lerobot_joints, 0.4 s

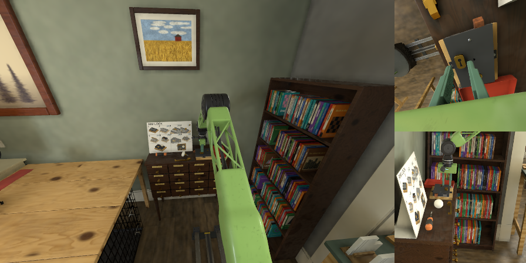R joints 10 50 81 -1 50 -86, 981 -168 74, -1 -1 -100, 97 -24 0, 31. Torso joints 632. Camera 28 168 744, 86 -26 -43, -29 -96 0
{"j1.pos": 10.2, "j2.pos": 49.9, "j3.pos": 80.6, "j4.pos": -0.6, "j5.pos": 49.8, "j6.pos": -85.8, "grip.pos": 30, "t1.pos": 631.9}

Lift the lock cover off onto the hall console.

{"j1.pos": 10.2, "j2.pos": 50.3, "j3.pos": 80.7, "j4.pos": 0.0, "j5.pos": 49.1, "j6.pos": -87.8, "grip.pos": 30, "t1.pos": 631.9}
